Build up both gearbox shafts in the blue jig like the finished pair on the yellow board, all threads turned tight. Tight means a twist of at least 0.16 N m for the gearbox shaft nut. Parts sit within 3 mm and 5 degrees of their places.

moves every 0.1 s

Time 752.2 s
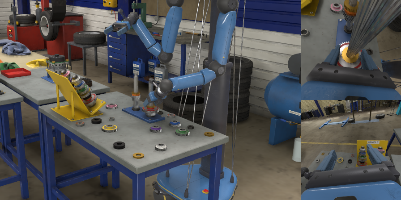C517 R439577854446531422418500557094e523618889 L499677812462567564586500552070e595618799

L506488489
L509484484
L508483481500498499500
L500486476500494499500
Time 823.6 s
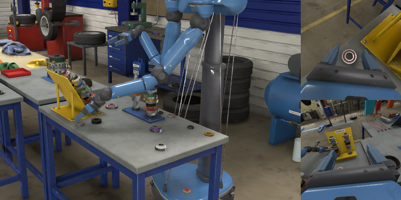C517 R433602910421531447445500583094e525643912 L396689779428567518524500597069e512625787

hold
hold
hold
L501506500
L501512500
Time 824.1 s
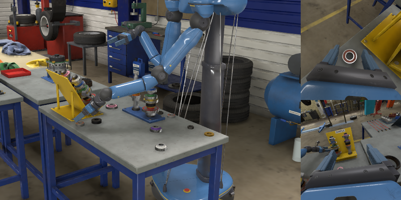C517 R433602910421531447445500583094e525643912 L396689779428567518524500597069e512624787

L500514500
L500514500
L500510500
L501506500
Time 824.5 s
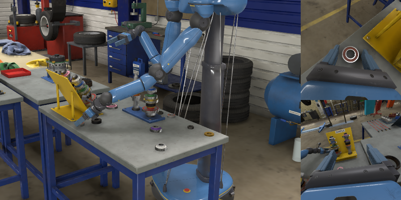C517 R433602910421531447445500583094e525643912 L397696779428567518524500597069e509621786

hold
hold
L500499500501500500460
L500500500501500500460
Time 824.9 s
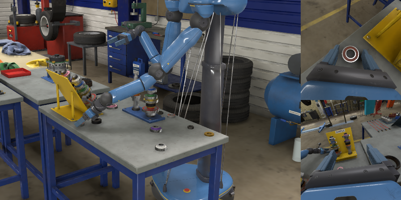C517 R433602910421531447445500583094e525643912 L397697779428567518524500597069e508621786

L500500499500500500460
hold
L500499500500500500460
L500500500500500500460
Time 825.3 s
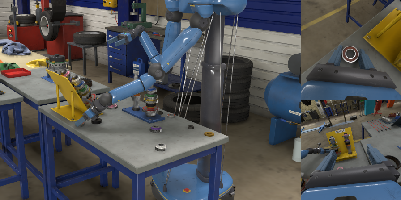C517 R433602910421531447445500583094e525643912 L397697779428567518524500597051e508621786

L500500500500500500490
L500500500500500500490
L500500500500500500490
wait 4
R500498500 L500498500
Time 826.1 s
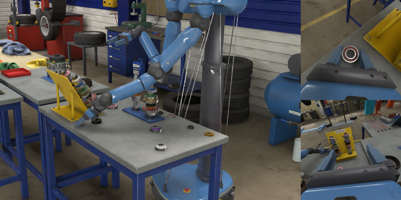C517 R433602910421531447445500583094e525643912 L397697779428567518524500597051e508621786

R500492500e500493500 L500492500e501493501
R500484500e501484499 L500484501e500484500
R501478500e500479500 L501476501e502480501
R501474500e497478502 L501472500e505483501
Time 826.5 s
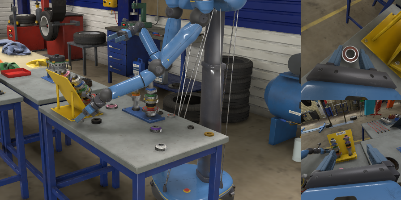C517 R433595910421531447445500583094e525637912 L397689779428567518524500597051e508615786

R501474500e496479502 L501473500e504483501
R501477500e499479501 L500477500e502481500
R500480500e501480499 L500480500e500479500
R500480500e501480500 L500480500e500479500
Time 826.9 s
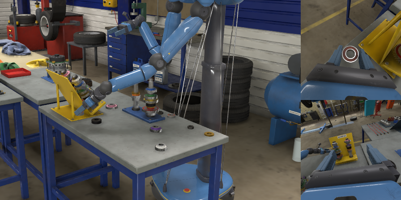C517 R433586910421531447445500583094e524628913 L397680779428567518524500597051e509607786

R500480500e501480500 L500479500e500480500
R501481500e501480499 L500479500e500479500
R501485500e504481497 L501484500e496476499
R501492500e505486497 L501492500e495480499
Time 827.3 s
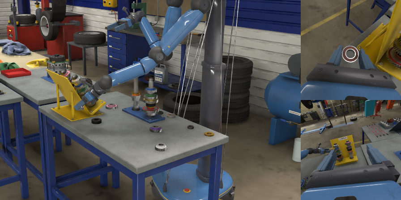C517 R433577910421531447445500583094e525619912 L397671779428567518524500597051e509598786

R500498500
hold
hold
hold
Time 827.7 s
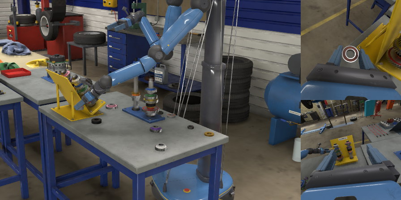C517 R433577910421531447445500583094e525618912 L397672779428567518524500597051e508595786

L506496502500503500500
L514493505500506500500
L523489508500509500500
L530485511500511500500
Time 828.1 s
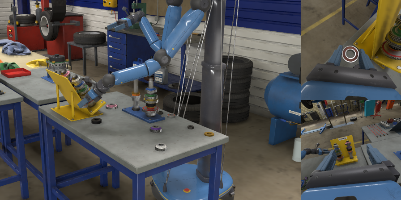C517 R433577910421531447445500583094e525618912 L404668781431567525534500594051e516602787

L538482513500512500500
L543480514500513501500
L545478516500513501500
L545478516501512500500
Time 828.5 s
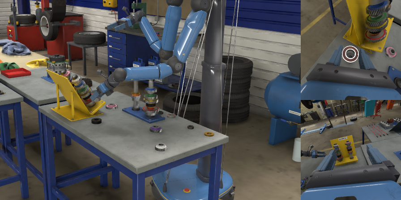C517 R433577910421531447445500583094e525618912 L423659788436567537551501586051e534612790

L545478515501512500500
L545478515500511500500
L545478515500510500500
L545478514501510500500
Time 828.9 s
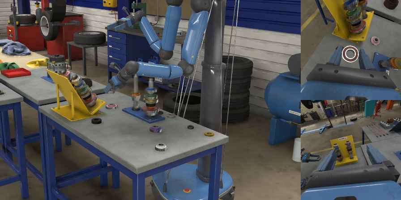C517 R433577910421531447445500583094e525618912 L442650794443567547563501577051e549617794

L545478514501510500500
L545478515500509500500
L545478515500508500500
L545479515501508500500
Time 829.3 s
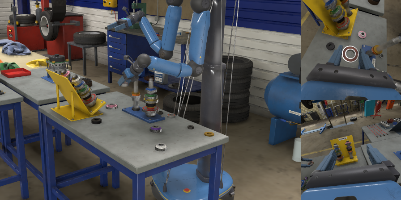C517 R433577910421531447445500583094e525618912 L462641801449567553573501569051e562619799

L546479514501509500500
L546480514500509500500
L546481515501508500500
L545482514501508499500
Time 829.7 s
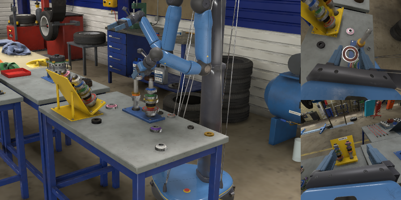C517 R433577910421531447445500583094e525618912 L482632807456567559580500560051e575618805

L542485513500508500500
L538490512500507500500
L530496510501505500500
L520500506501503500500
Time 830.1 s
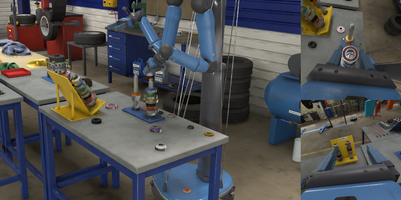C517 R433577910421531447445500583094e525618912 L496629811460567563585501553051e585616811

L510503503
L503505501500501500500
hold
L500501500
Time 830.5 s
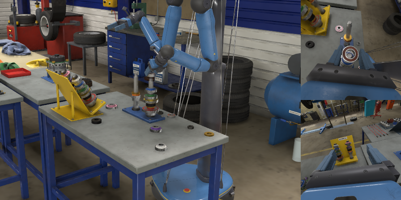C517 R433577910421531447445500583094e525618912 L499630812462567563586501551051e587616813

hold
hold
L501505500
L501510500
L500513500
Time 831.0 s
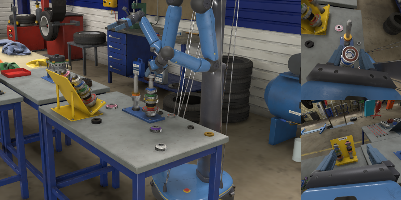C517 R433577910421531447445500583094e525618912 L499632812462567564586501551051e588615813

L500514500500500499500
L500513500
L500513499
L500514500
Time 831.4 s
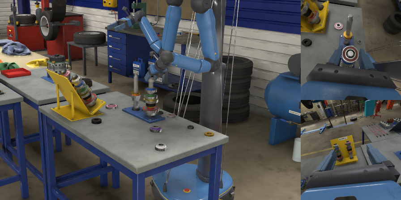C517 R433577910421531447445500583094e525618912 L499639812462567564586500551051e589615814

L500515500
L500516500
L500515500
L500511500
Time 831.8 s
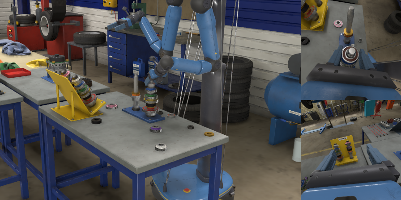C517 R433577910421531447445500583094e525618912 L499645812462567564586500551051e590615814

L501506500500500500512
hold
L500500500
hold
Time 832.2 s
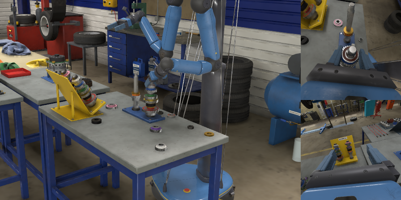C517 R433577910421531447445500583094e525618912 L499647812462567564586500551052e590615814

hold
hold
hold
hold
L500492500500500500515
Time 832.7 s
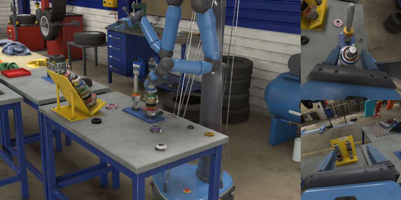C517 R433577910421531447445500583094e525618912 L499647812462567564586500551063e590615814

L500485500
L499485501502497498500
L497489502504495496500
L494491502506492495500
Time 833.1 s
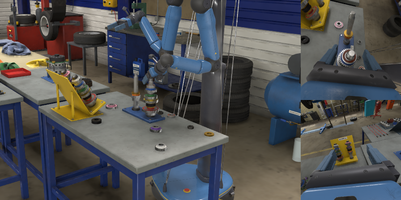C517 R433577910421531447445500583094e525618912 L498641813461566564583494556078e590615814

L492491502507489493500
L490492503508488491500
L488494503509488491500
L485496501510487491500
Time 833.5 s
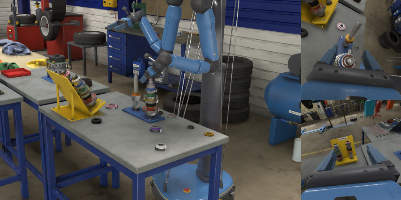C517 R433577910421531447445500583094e525618912 L493638814458563565570476568078e588616812

L483498500509487491500
L479502498508488492500
L474507496507488493500
L466514492505488494500
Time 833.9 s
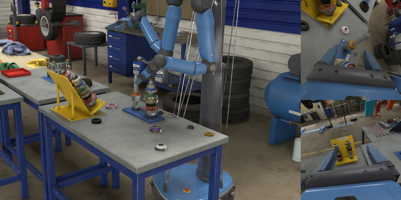C517 R433577910421531447445500583094e525618912 L483640813453561564552460576078e583617809

L460521489502488495500
L457525487500489497500
L457527486498491499500
L456528486495492499500
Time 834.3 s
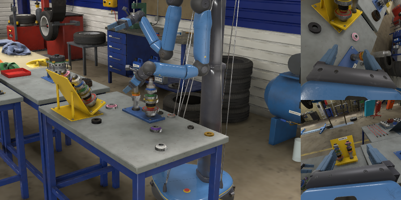C517 R433577910421531447445500583094e525618912 L464652807447563556538459583078e571619803

L457529485494493500500
L457529485493493501500
L457529485491494500500
L457530485490495500500
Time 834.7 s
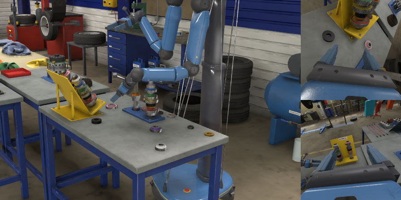C517 R433577910421531447445500583094e525618912 L447663801443568546531466589078e557618798

L457530485489495501500
L458531485487495501500
L460531485486496501500
L464530487485498501500
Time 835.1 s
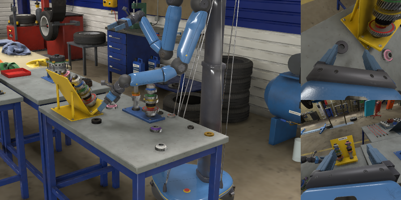C517 R433577910421531447445500583094e525618912 L429676795440574529525482595078e540615795

L469528489485499501500
L479524492488500500500
L489519496492501500500
L496513498
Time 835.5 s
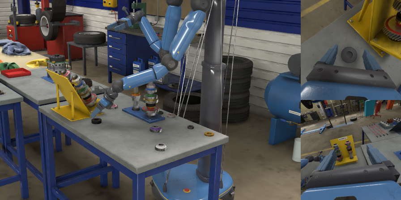C517 R433577910421531447445500583094e525618912 L419687791439578517525499597078e527609794

L500508499498500500500
R501499500
L501501500
hold
hold
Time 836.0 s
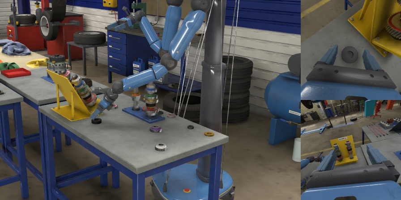C517 R433577910421531447445500583094e525618912 L419689791439578515525500597078e525608794

L500506500
L500512500
L500515500
L500514500
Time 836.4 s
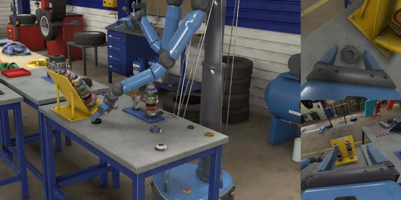C517 R433577910421531447445500583094e525618912 L419694791439578515525500597078e522606793

L501510500
L500505500
hold
L500500500
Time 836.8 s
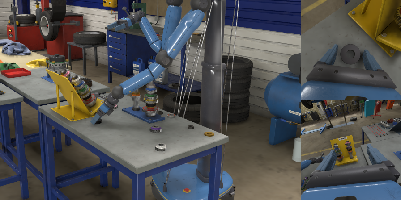C517 R433577910421531447445500583094e525618912 L419697791439578515525500597078e518604793

hold
L500500500500500500460
L500500500500500500460
L500499500500500500460
hold
L501500500500500500460
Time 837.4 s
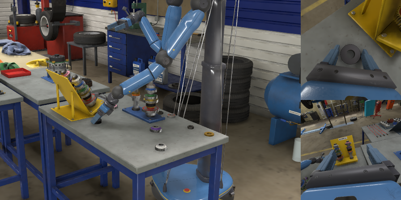C517 R433577910421531447445500583094e525618912 L419697791439578515525500597061e518604793

L500500500500500501460
L500500500500500500490
L500500500500500500490
L500500500500500500490
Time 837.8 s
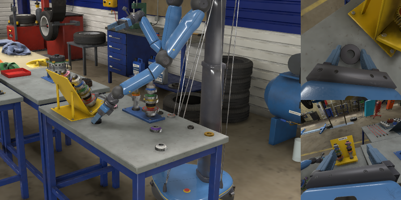C517 R433577910421531447445500583094e525618912 L419697791439578515525500597059e518604793

hold
hold
hold
hold
L500492500
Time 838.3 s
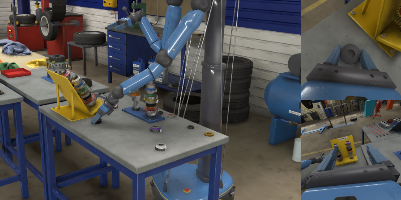C517 R433577910421531447445500583094e525618912 L419697791439578515525500597059e518604793

L501483501
L503474505501504501500
L509468511501509501500
L515462517500512501500
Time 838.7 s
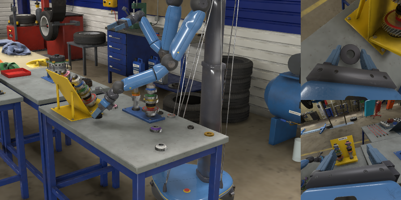C517 R433577910421531447445500583094e525618912 L420687793440578520531499595059e528610794

L520459522500514500500
L524458525500516500500
L525459526500516500500
L526460527500515501500
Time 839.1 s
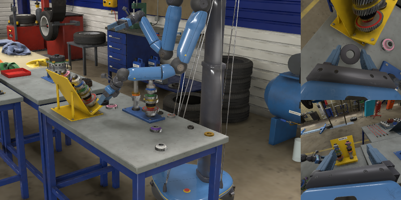C517 R433577910421531447445500583094e525618912 L430669804446578532551500586059e541615797

L527460527501514501500
L529460527501514500500
L530461527501514500500
L530462527500514500500
